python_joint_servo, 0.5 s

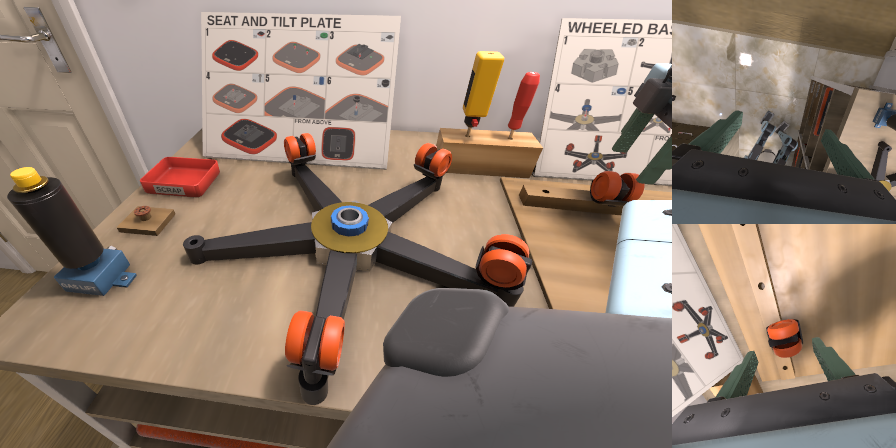R joints 102 140 -67 101 107 -90 118, 113 -697 121, 4 -6 -100, -46 89 -8, 76. L joints 160 43 -90 86 -64 114 -105, 502 264 275, 0 -1 -100, 44 -90 1, 110. Torso joints 275. Base. Head -52 40. Camera 205 -67 364, 47 -60 -65, -79 -62 0
right.servo_j([1.782, 2.451, -1.162, 1.764, 1.874, -1.576, 2.051])
right.gripper.move(0.076)
left.servo_j([2.794, 0.745, -1.565, 1.505, -1.121, 1.997, -1.829])
left.gripper.move(0.110)
torso.move(0.275)
base.move(0.000, 0.000, 0.000)
head.move(-0.908, 0.705)

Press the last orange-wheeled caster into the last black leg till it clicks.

right.servo_j([1.790, 2.450, -1.197, 1.769, 1.856, -1.551, 2.046])
